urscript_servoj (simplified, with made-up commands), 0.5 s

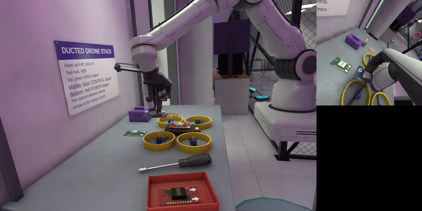R joints -26 35 85 -64 96 98, 632 134 992, 1 -2 -100, 2 -100 2, 26, tips 21 43 176, 34 91 178, 9 91 178, -14 61 80, -31 59 72. Torso joints 562. Base. Camera 383 887 1215, 28 -93 -25, -96 -27 -8
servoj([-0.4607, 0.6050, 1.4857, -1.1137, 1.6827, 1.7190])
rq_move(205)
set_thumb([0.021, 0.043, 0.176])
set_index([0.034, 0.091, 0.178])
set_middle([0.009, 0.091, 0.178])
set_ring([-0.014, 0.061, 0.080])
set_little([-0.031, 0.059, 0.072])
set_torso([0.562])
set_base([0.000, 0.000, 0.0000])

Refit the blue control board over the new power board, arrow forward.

servoj([-0.4615, 0.3171, 1.9321, -1.0709, 1.5191, 1.8685])
rq_move(233)
set_thumb([0.021, 0.056, 0.173])
set_index([0.033, 0.086, 0.176])
set_middle([0.009, 0.084, 0.175])
set_ring([-0.015, 0.060, 0.079])
set_base([0.000, 0.000, 0.0001])
